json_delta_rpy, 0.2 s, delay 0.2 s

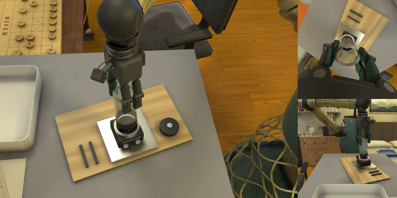R 732 -77 192, -3 9 -100, 33 -94 -9, 56. Camera 808 364 813, -17 -55 -81, -98 21 7

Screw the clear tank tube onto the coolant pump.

{"arm": {"position": {"x": -1.1, "y": 2.2, "z": -4.5}, "grip": 0.44}}
